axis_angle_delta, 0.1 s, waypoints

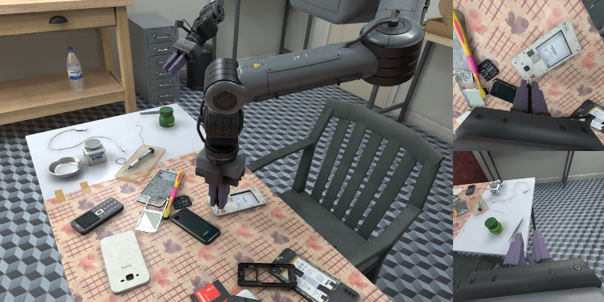R 454 -265 120, 77 28 -58, 35 -94 0, 22. L 530 355 48, 0 0 -100, -69 72 0, 10. Base. Camera 782 882 579, -37 -74 -56, -91 41 5

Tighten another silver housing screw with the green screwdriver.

right position: 0.0 0.0 0.0; rotation: 0.32 -0.31 0.89 0.1
left position: 0.0 0.0 -0.1; rotation: 0.00 0.00 -1.00 41.3; gripper: 0.0
base: 0.0 0.0 0.0
